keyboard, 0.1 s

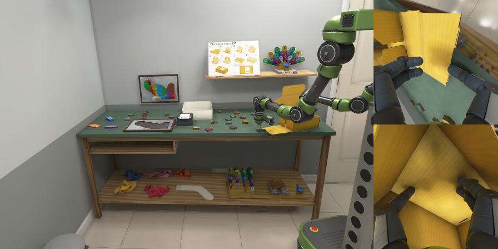R 845 684 1865, -2 100 0, -44 -1 -90, 84, tips 0 -51 145, 12 50 147, -12 49 147. L 561 682 1784, 59 77 25, -74 64 -20, 44, tips 0 30 129, 12 -30 130, -12 -31 131. Base. Camera 703, -1 33 94, 100 4 0

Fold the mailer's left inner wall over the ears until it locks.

L> d3 r1 w1
